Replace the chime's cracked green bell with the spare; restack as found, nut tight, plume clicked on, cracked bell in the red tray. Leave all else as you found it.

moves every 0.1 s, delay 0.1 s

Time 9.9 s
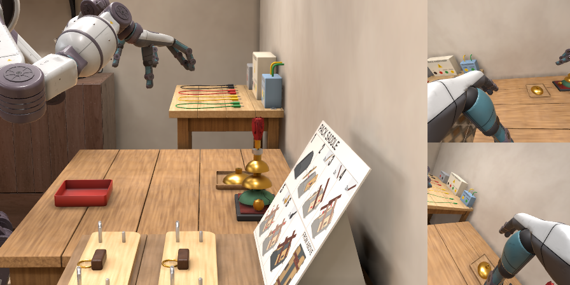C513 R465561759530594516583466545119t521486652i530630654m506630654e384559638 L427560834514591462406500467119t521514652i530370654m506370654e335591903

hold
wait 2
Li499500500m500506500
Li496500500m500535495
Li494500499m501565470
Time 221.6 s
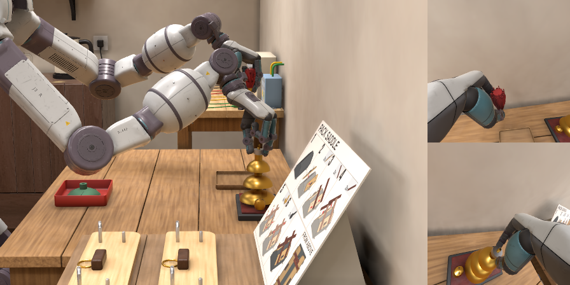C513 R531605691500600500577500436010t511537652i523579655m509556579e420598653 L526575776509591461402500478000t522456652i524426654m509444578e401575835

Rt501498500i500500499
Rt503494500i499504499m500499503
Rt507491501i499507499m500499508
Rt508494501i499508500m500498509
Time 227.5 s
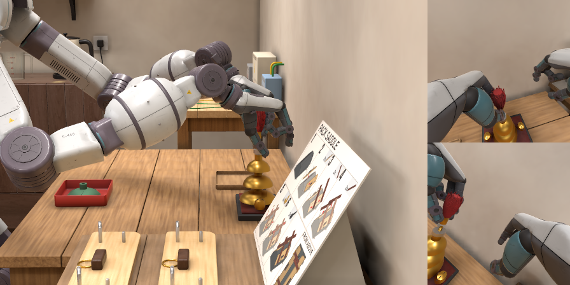C513 R540593651533594508591466522027t521525653i522592655m508554593e399590597 L529594694503591460400500493000t522456652i524426654m509444578e420583787

L501505499
L500505500
hold
hold
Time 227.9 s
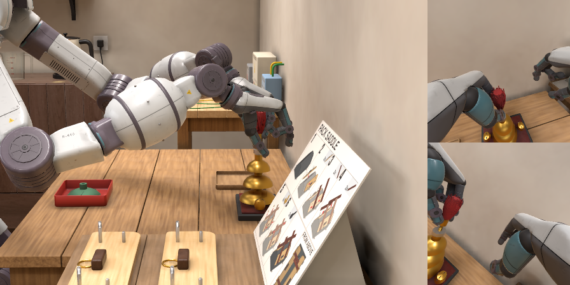C513 R540593651533594508591466522027t521525653i522592655m508554593e399590597 L529596694503591459400500493000t522456652i524426654m509444578e420583787

L500500500
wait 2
L501502500
L501505500
L500506500
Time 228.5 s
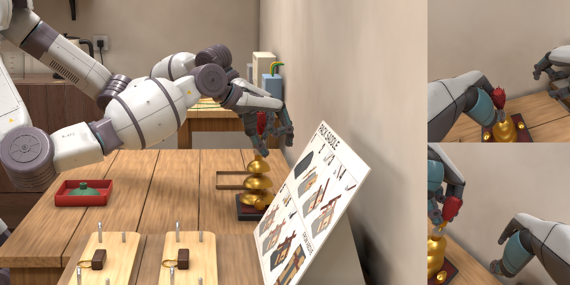C513 R540593651533594508591466522027t521525653i522592655m508554593e399590597 L529597694503591459400500493000t522456652i524426654m509444578e419584787

L500506500
hold
hold
hold
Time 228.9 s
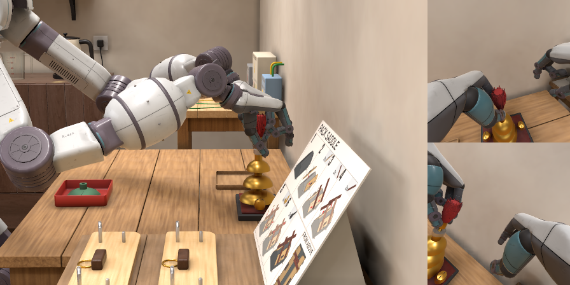C513 R540593651533594508591466522027t521525653i522592655m508554593e399590597 L529598694503591459400500493000t522456652i524426654m509444578e419584786

L500500500
L500498501
L501497501
L501497502
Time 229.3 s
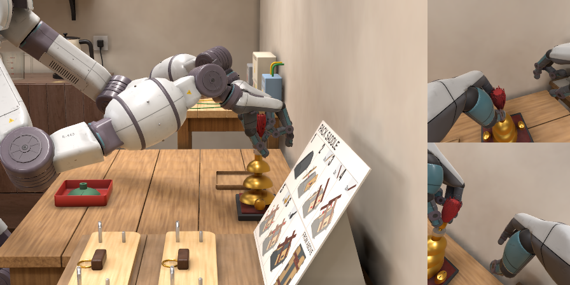C513 R540593651533594508591466522027t521525653i522592655m508554593e399590597 L530597694503591459400500492000t522456652i524426654m509444578e419584787

hold
hold
L500502500
L500503500
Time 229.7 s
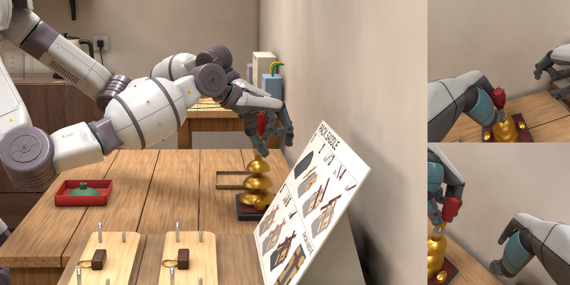C513 R540593651533594508591466522027t521525653i522592655m508554593e399590597 L530597694503591459400500493000t522456652i524426654m509444578e419584787

L500504500t502480493
L500503500
hold
L500501500
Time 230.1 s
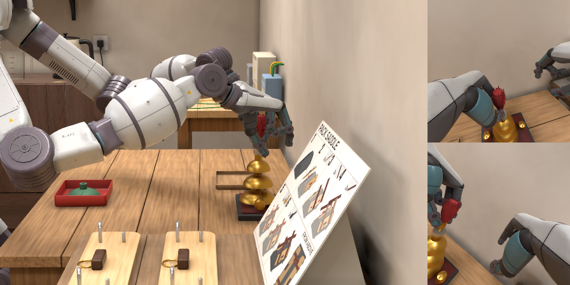C513 R540593651533594508591466522027t521525653i522592655m508554593e399590597 L530599694503591459400500493000t522456652i524426654m509444578e419584787

hold
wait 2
L500503500
L500506500
L500508500
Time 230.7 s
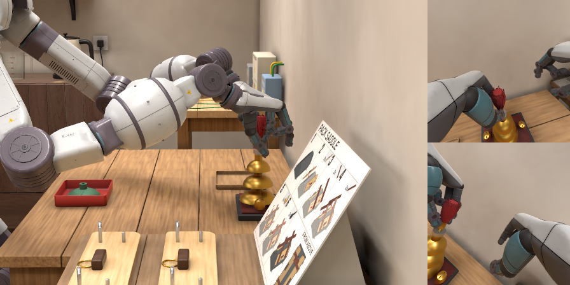C513 R540593651533594508591466522027t521525653i522592655m508554593e399590597 L529600694503591460400500493000t522456652i524426654m509444578e418585787

L500507500
L500510500
L501512500
L501512500
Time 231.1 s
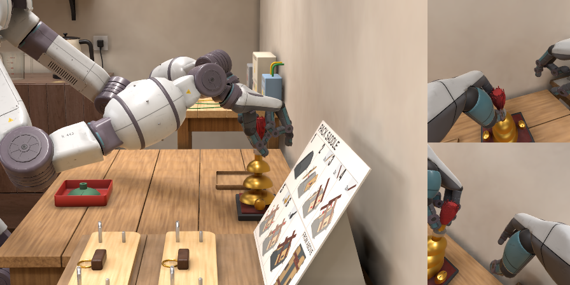C513 R539593651534594508591466522027t521525653i522592655m508554593e399590597 L529600694503591459400500493000t522455652i524426654m509444578e418585787

hold
hold
L501507500
L501503500
L501499500
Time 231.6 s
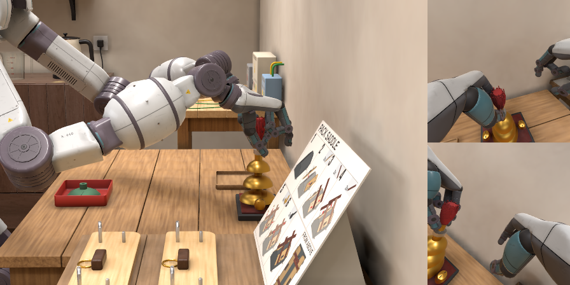C513 R539593651533594508591466522027t521525653i522592655m508554593e399590597 L529600694503591459400500493000t522456652i524427654m509444578e418585787

L501496500
L501496500
hold
hold
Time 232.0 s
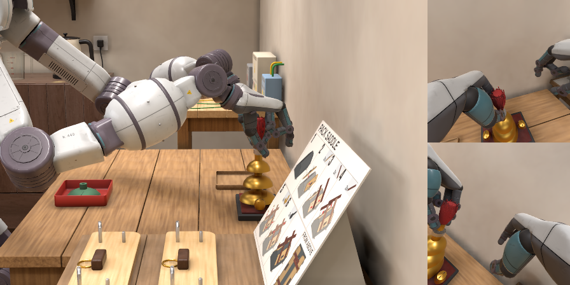C513 R540593651533594508591466522027t521525653i522592655m508554593e399590597 L529600694503591460400499493000t521456652i524427654m509444578e418585786

hold
L500498500
L500500500t502484495i502514495
Lt501495499i501505499
Lt500501500i500499500
hold
Li500499500
Lt500500499
Lt500502500i499497500
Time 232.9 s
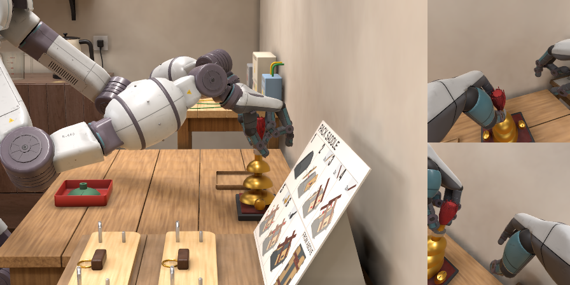C513 R540593651533594508591466522027t521525653i522592655m508554593e399590597 L529600694503591459400500493004t521459653i524424654m509444579e418585786

Lt501509500i499492500m500502503
Lt501515500i498487500m500500505
Lt500512500m500501510
Lt500506500i499495500m500501509
Lm500501508
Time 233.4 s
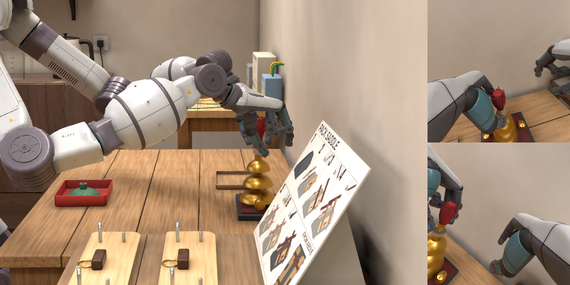C513 R540593651533594508591466522027t521525653i522592655m508554593e399590597 L530600694503591459400500493022t522471653i522413654m509445584e418585786

L500500501m500500503
L500499508m500500503e499498508
L499497516e498498514
L499495525m500500502e496500520
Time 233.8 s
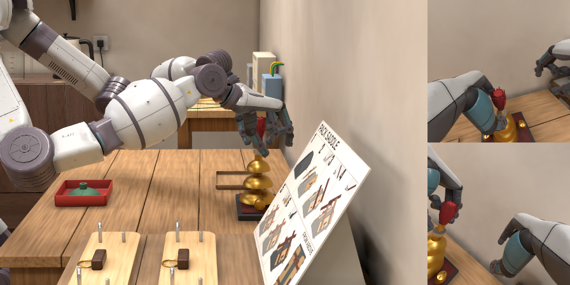C513 R540593651533594508591466522027t521525653i522592655m508554593e399590597 L529600696503591460400500492023t521472653i522412654m509446592e418584789

L497494530t500503500i500497500e494501522
L497491535t500507500i499493500e493499526
L498488537t500510500i499490500e493497527
L497486542500500500500e493496530
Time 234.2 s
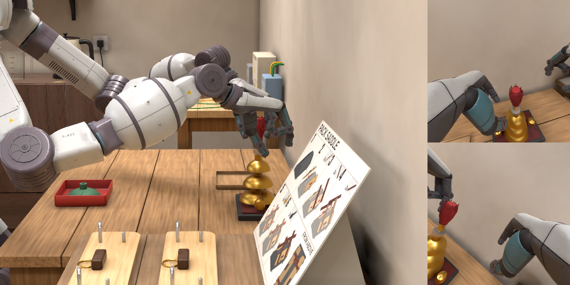C513 R540593651533594508591466522027t521525653i522592655m508554593e399590597 L528596710503591459400500492029t521476653i522408654m509446593e415584800

L497483545e492494532
L497481545
L497483540
L498488531
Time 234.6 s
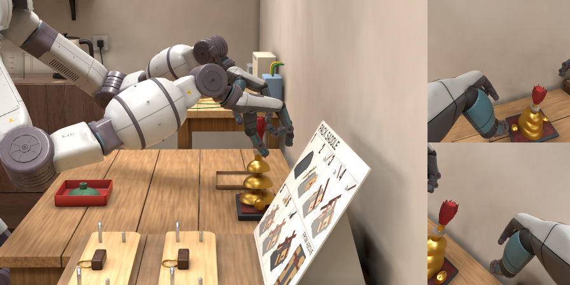C513 R540593652533594508591466522027t521525653i522592655m508554593e399590597 L527589728504591460400501492038t521482653i521402654m509446593e411582812

L499492521
L500496510
hold
hold
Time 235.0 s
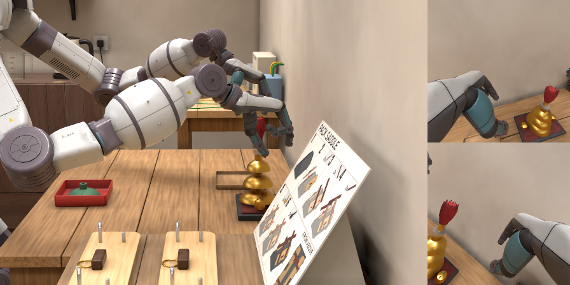C513 R540593651533594508591466522027t521525653i522592655m508554593e399590597 L526586736503591459400500492038t521482653i521402654m509446593e410581816

hold
hold
hold
hold
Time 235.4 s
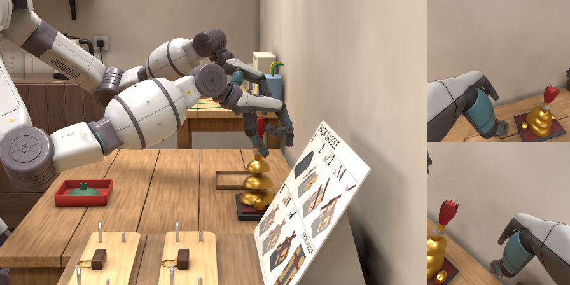C513 R540593651533594508591466522027t521525653i522592655m508554593e399590597 L526586735503591460400500492038t521482653i521402654m509446593e410581816

hold
hold
hold
hold
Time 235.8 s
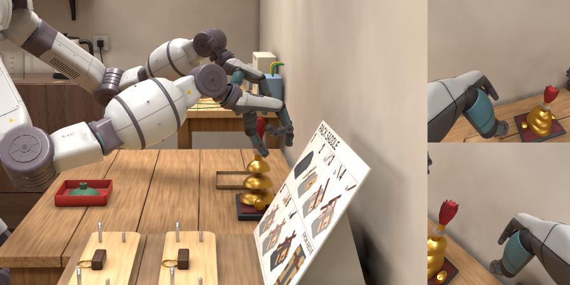C513 R540593651533594508591466522027t521525653i522592655m508554593e399590597 L526586735503591460400500492038t521482653i521402654m509446593e410581816

done
